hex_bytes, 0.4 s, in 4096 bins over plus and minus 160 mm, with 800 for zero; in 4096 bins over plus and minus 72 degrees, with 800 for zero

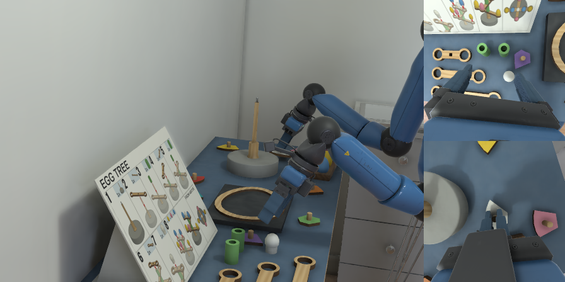R 274 637 2126, -40 90 19, 42 0 91, 13. L 166 573 1370, -47 88 -4, 34 23 91, 94. Base. Camera 686, 1 28 96, 100 -5 0

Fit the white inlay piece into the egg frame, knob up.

8EC5514DE8128037FAFFF800800800800800800000800800800
